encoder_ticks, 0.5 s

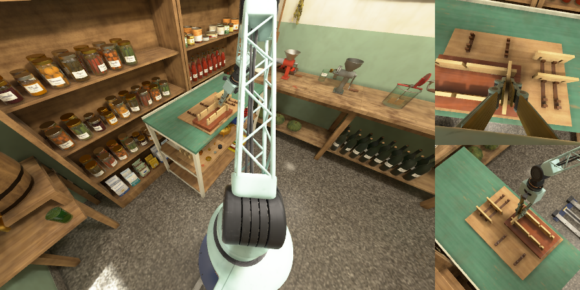R joints 59 52 88 45 34 -95, 639 -749 104, 46 0 -89, 0 -100 0, 9. Torso joints 160. Camera 27 146 768, 40 -54 -74, -81 -59 0
2717,2637,3050,2562,2431,962,9,160

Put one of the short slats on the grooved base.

2717,2642,3051,2569,2427,955,0,160
